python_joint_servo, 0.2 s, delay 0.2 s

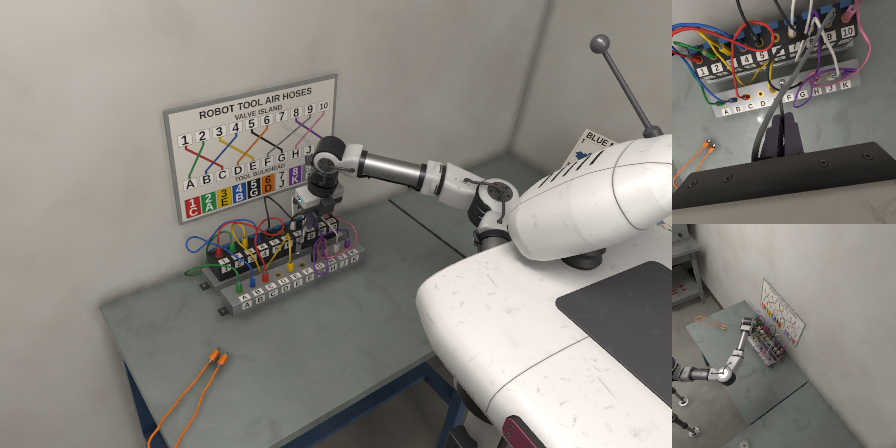R joints 44 106 -84 93 -83 84 43, 819 52 223, 24 4 -97, 13 -99 -1, 4. Torso joints 615. Base. Camera -145 543 1025, 69 -40 -60, -46 -88 6
arm.servo_j([0.767, 1.854, -1.466, 1.628, -1.445, 1.466, 0.756])
arm.gripper.move(0.004)
torso.move(0.615)
base.move(0.000, 0.000, 0.000)

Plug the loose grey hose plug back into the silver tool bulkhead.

arm.servo_j([0.768, 1.855, -1.466, 1.630, -1.445, 1.465, 0.756])
arm.gripper.move(0.005)
base.move(0.000, 0.000, 0.001)
